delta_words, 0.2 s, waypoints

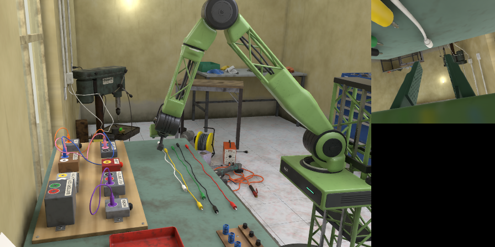R -113 481 1499, -21 50 84, -97 0 -24, 44. Base. Camera 1374, 1 27 96, 100 -2 0

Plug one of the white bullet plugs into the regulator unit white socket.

R left 1 down 14 away 1 close 20 B500500500
